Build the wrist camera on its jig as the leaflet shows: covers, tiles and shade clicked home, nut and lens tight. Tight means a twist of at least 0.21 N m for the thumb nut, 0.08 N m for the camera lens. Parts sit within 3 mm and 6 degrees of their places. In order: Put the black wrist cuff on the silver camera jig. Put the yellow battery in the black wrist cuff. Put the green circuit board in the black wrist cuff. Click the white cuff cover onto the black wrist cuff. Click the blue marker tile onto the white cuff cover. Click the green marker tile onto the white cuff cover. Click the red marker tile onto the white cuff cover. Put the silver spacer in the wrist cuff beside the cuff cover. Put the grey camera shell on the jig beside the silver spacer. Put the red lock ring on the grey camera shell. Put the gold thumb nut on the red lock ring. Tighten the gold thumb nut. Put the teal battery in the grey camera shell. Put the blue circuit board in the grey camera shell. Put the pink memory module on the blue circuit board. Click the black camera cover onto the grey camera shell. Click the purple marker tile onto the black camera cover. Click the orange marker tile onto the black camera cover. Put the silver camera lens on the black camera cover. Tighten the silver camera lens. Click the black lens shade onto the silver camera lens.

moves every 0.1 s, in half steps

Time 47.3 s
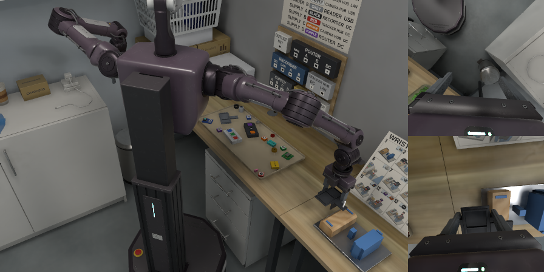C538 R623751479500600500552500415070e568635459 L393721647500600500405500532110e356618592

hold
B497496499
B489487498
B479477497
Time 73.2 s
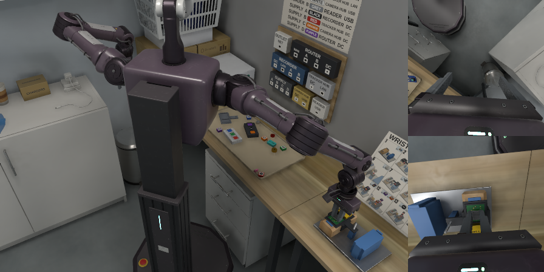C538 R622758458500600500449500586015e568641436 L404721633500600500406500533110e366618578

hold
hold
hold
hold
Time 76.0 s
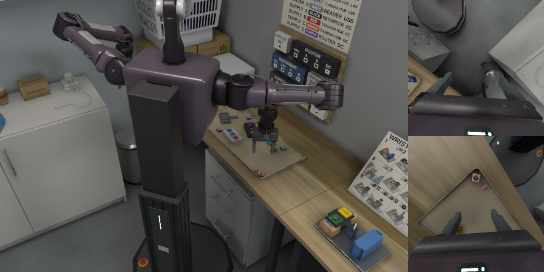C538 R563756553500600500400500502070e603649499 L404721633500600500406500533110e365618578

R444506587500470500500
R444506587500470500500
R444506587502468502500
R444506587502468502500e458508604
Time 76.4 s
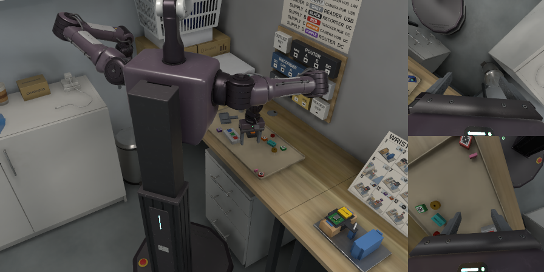C538 R551758573500600500402500479070e598652525 L403721633500600500406500533110e365618578

R446506588500470500500e450504604
R446506588500474500500e442506597
R447506584502480500500
R451504575502486500500
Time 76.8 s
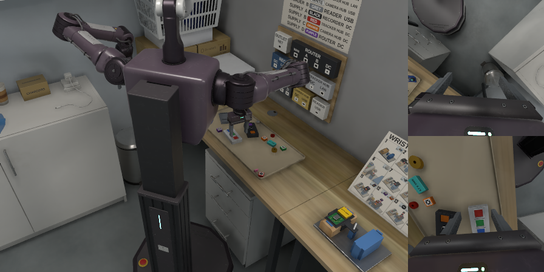C538 R540760590500600500407500463070e586653545 L403721633500600500406500533110e365618578

R462502560500492500500
R475502543
R485502524502498502500
hold
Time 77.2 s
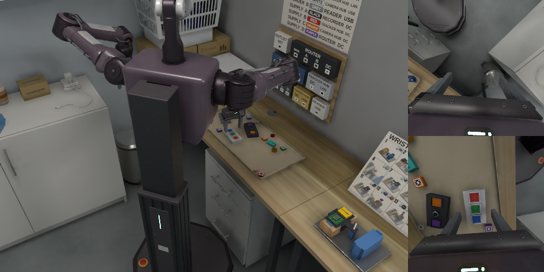C538 R534760601500600500409500459070e579655554 L403721633500600500406500533110e365618578

hold
R502498498
hold
R502508498
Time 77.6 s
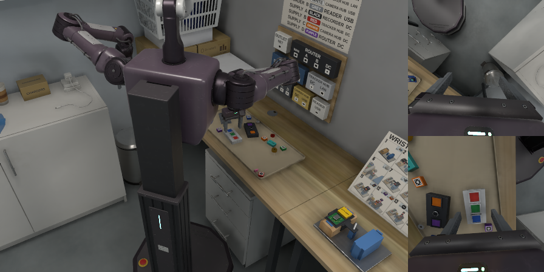C538 R534760601500600501409500459070e579655554 L403721633500600500406500533110e365618578

R502526498
R503538497
R504542499
R502536498
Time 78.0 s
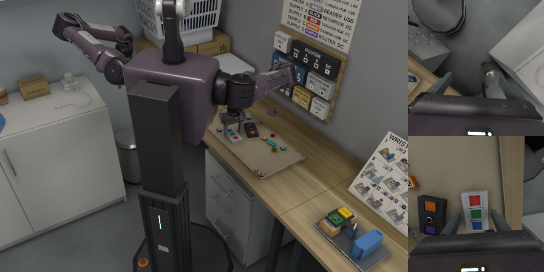C538 R534769601500600500409500459070e577659554 L403721633500600500406500533110e365618578

R500526498
R501514496
R502506498
R502500498
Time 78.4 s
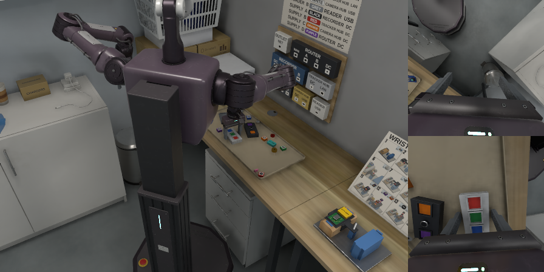C538 R534772601500600500409500459070e576661554 L403721633500600500406500533110e365618578

hold
R502498498500502500460
R502498498500502500460
R502498498500500500460
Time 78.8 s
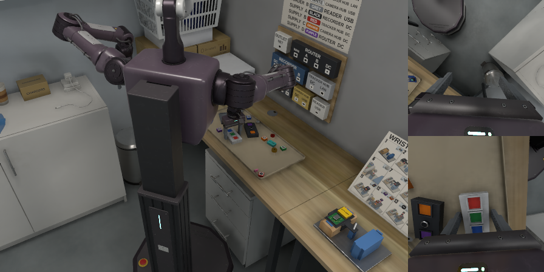C538 R534772601500600500409500460061e576661554 L403721633500600500406500533110e365618578

hold
R502500498500500500460
R500500498500500500490
R500500498500500500490e495496505
R502500498500500500490e494494508
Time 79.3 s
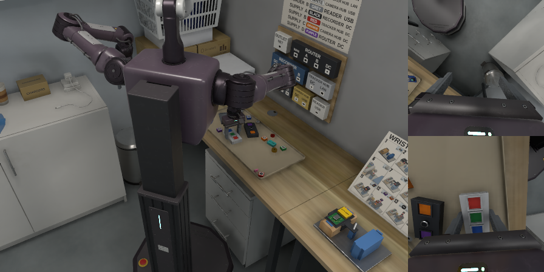C538 R534772601500600500409500459057e576661555 L403721633500600500406500533110e365618578

Re495498505
hold
hold
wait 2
R505476493
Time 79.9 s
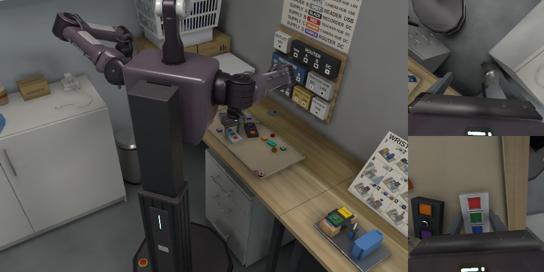C538 R534771600500600500409500459057e576660555 L403721633500600500406500533110e365618578

R511454483
R524444462
R538448440500504500500
R548464423500510500500
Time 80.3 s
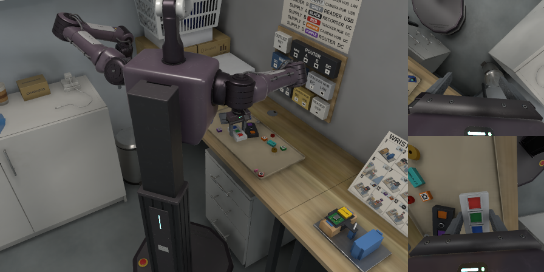C538 R540760591500600501408501462057e585654547 L403721633500600500406500533110e365618578

R554480414500516500500
R558488413500522500500e552482420
R558490413498526500500
R556492413498530500500
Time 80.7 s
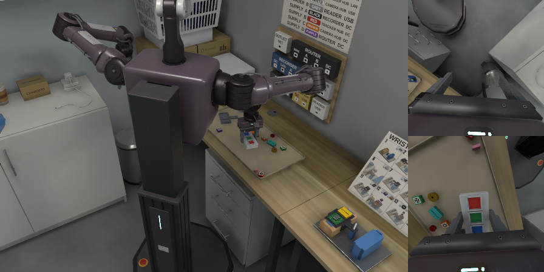C538 R553757572500600500402500478057e597651529 L403721633500600500406500533110e365618578

R556492411500530500500
R558492411500530500500
R558492411500532500500
R556492411500532500500
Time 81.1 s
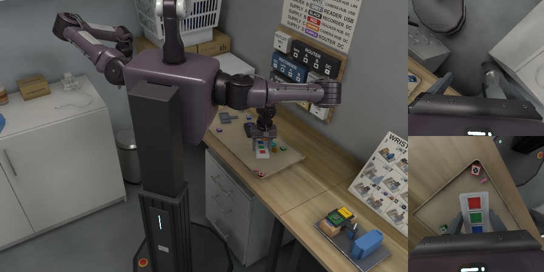C538 R565756553500600501400500502057e603649504 L404721633500600500406500533110e365618578

R556490413500530500500
R556490413500530500500
R556492413500530500500
R558492411500530500500
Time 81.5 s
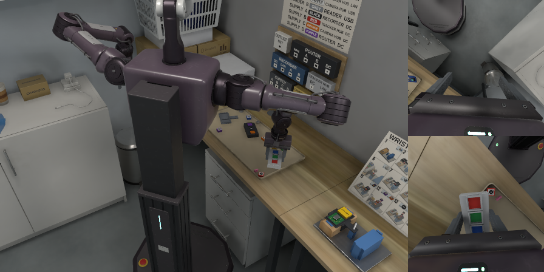C538 R578754534500600501403500525057e600647476 L404721633500600500406500533110e365618578

R558490411500532500500e452492390
R556490413498532500500e447496401
R554492412498530500500
R555492416500530500500
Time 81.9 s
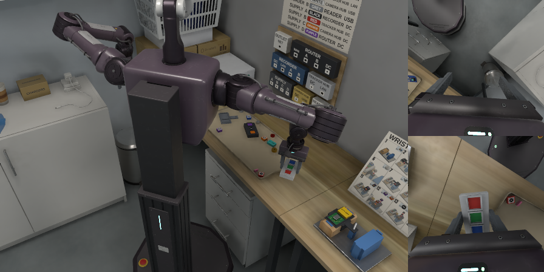C538 R590752515500600500412499547057e588645453 L404721633500600500406500533110e365618578

R556492411500530498500
R558490413500532498500e444490445
R556490411500532500500e448494454
R556490413500530500500e455496463
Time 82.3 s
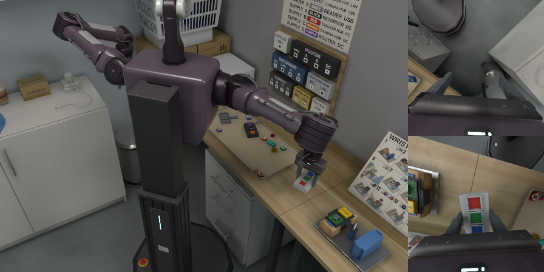C538 R603750496500600501426500567057e575643440 L404721633500600500406500533110e365618578

R556492411500530500500
R556492413500530500500
R556492413500530498500
R556492413500526498500
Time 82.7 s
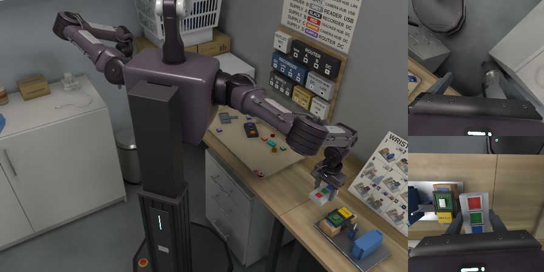C538 R615748478500600501442500582057e568641435 L404721633500600500406500533110e366617578

R554494414500518500500e490500494
R550506421498512500500
R541518435
R526526461500502498500
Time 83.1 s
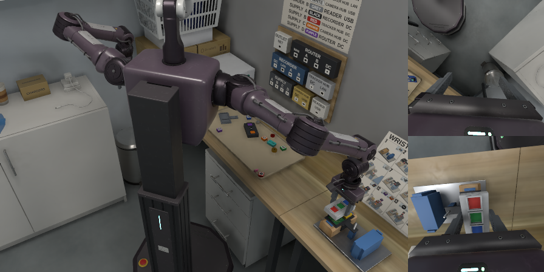C538 R626751462500600500449500586057e569641436 L404721633500600500406500533110e366618578

R512528481
R503518493
hold
hold
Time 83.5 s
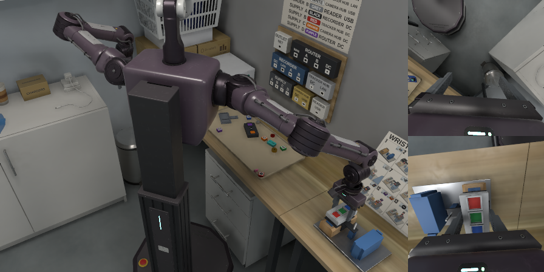C538 R627754461500600500449500586057e570643437 L404721633500600500406500533110e366618578

hold
R500504500504500507500
R502508500507500513500
R504508499506500509500
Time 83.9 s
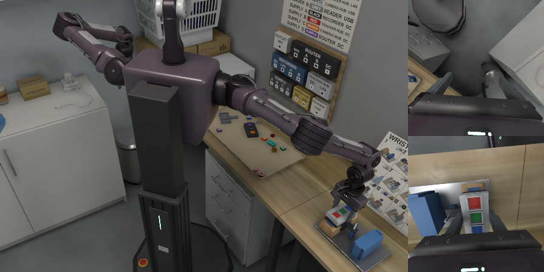C538 R627755461495600503449495586057e572644438 L404721633500600500406500533110e366618578

R500506498
R496504499
R492500500
R492498500
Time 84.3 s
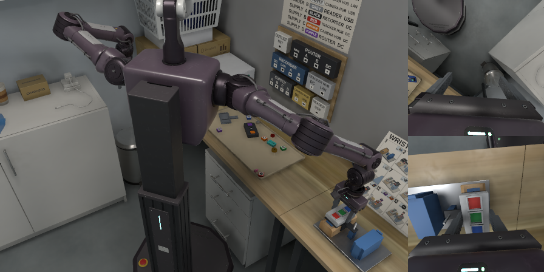C538 R626756461494600504449494586057e573644439 L404721633500600500406500533110e366618578

R494500501
R496500501500500498500
R496502501497500497500
R498502500497500495500
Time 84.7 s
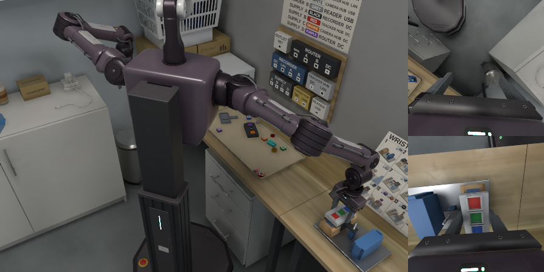C538 R626757461497600502449497586057e572644438 L404721633500600500406500533110e366618578

R498502500496500493500
R498504500
R500506500499500496500
R500508500
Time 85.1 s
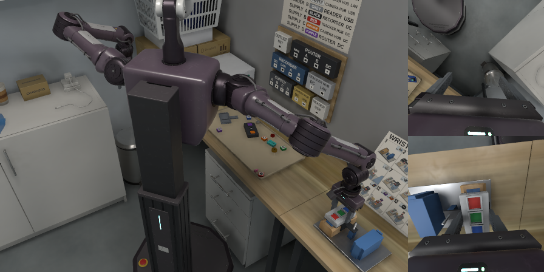C538 R626757461500600500449500586057e571644437 L403721633500600500406500533110e366618578

R500510500
hold
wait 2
R498504500
R498500498
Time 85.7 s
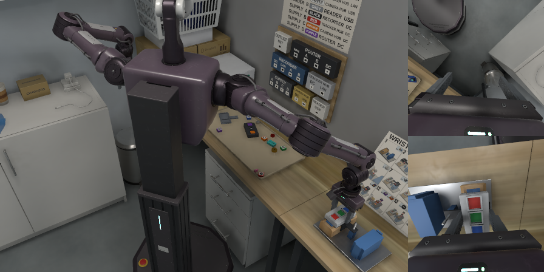C538 R626758461500600500449500586057e571644438 L404721633500600500406500533110e366618578

R498496498
R498494500
hold
hold
hold
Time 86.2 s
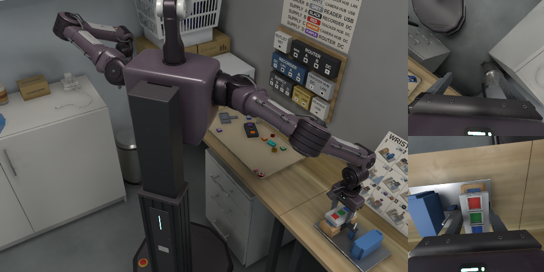C538 R626757461501600500449500586057e571644437 L404721633500600500406500533110e366618578

R498498500
R498500500500500500515
R498500500500500500508
R498500498
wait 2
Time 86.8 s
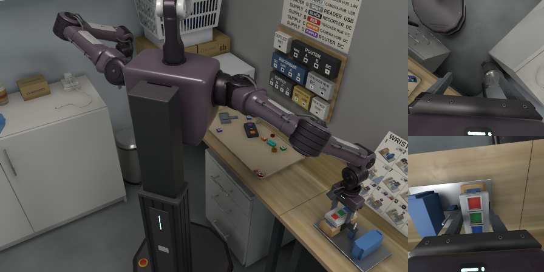C538 R626757461501600500449500586057e571644437 L404721633500600500406500533110e366618578

hold
hold
hold
R498494498
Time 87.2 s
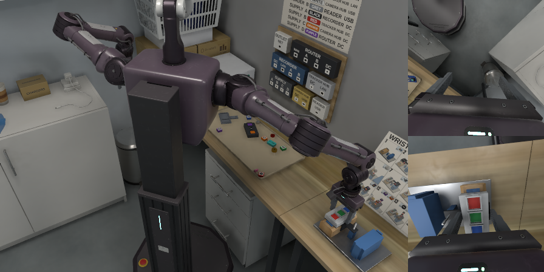C538 R626757461500600500449500586065e571644437 L404721633500600500406500533110e366618578

R500474498
R498454500500500500471e486486491
R493450514e486486491
R487458532e490488494
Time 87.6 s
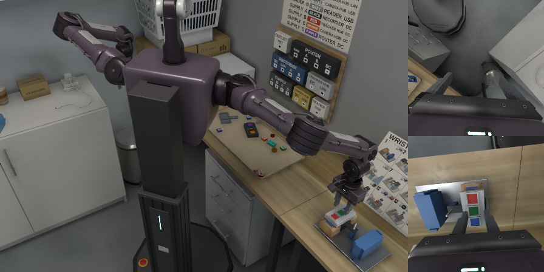C538 R626748463501600500449500586036e568641436 L404721633500600500406500533110e366618578

R478474558500494500500e500498500
R471490580500486500500
R468500592500476500500
R468504592500470502500
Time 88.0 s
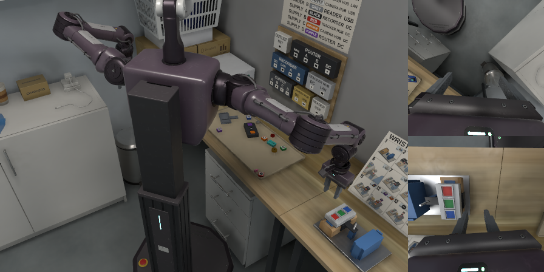C538 R619747481501600500438500578036e571641437 L404721633500600500406500533110e366618578

R471506580500466502500
R475506569500462500500
R474506565502462500500e528508522
R474504565502464500500e528510524
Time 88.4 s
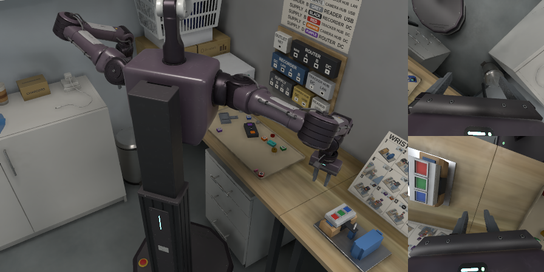C538 R614748497500600500419500558036e578642443 L404721633500600500406500533110e366618578

R476504565500464500500e537508535
R476506565500462500500e537508537
R478506565500462500500
R476504565500464500500
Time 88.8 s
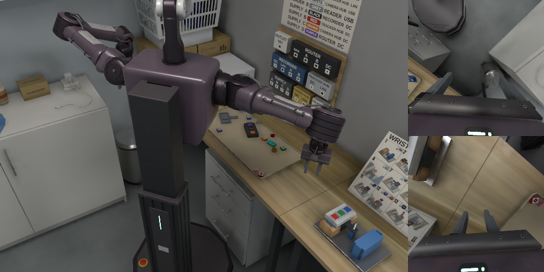C538 R609749510500600500407500536036e585643450 L404721633500600500406500533110e365618578

R476504565500464500500
R476504565502462500500
R476506565502462500500
R476506565500464500500
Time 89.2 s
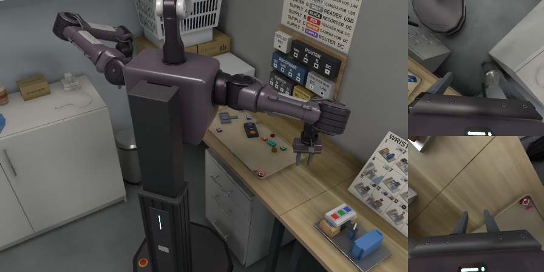C538 R604751526500600500400500505036e593644461 L404721633500600500406500533110e365618578

R478504565500464500500
R476504565500464500500
R476504565500464500500
R475504563500462500500
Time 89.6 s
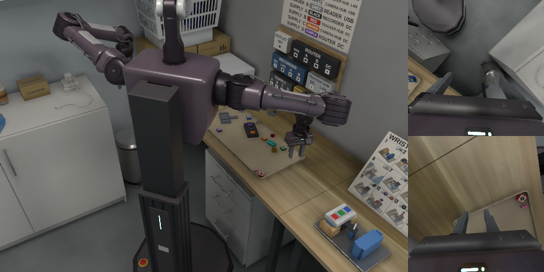C538 R599752541500600500403500477036e599646475 L404721633500600500406500533110e365618578

R475504563502462500500
R478504565502464500500
R478504565500464500500
R475506563500464500500
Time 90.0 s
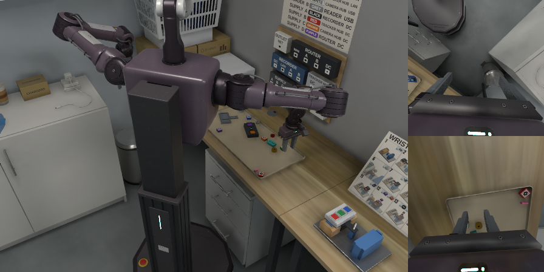C538 R594754556500600500413500451036e602648489 L404721633500600500406500533110e365618578

R476506565500462500500e506504579
R476504565500462500500
R478502567502464500500
R475504563502464500500
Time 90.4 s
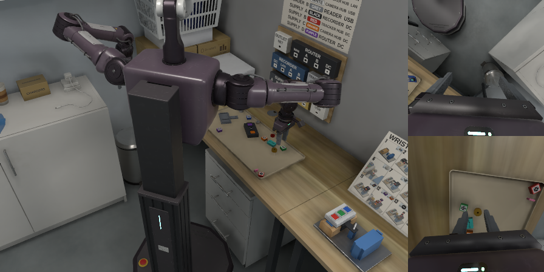C538 R589755570500600500430500428036e603650505 L404721633500600500406500533110e365618578

R477504563500462500500
R478504565500464500500
R476506565502464500500
R476506565502462500500
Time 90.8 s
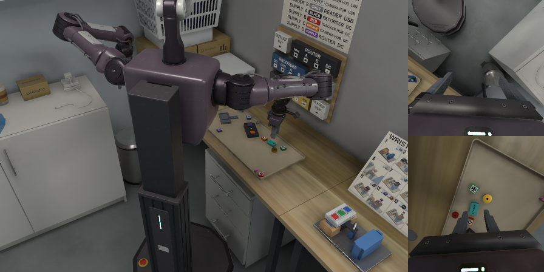C538 R583757585500600500453500412036e600651520 L404721633500600500406500533110e365618578

R478504565500462500500
R478504565500464500500
R478504565502464500500e467496569
R476504565502464500500e461500572
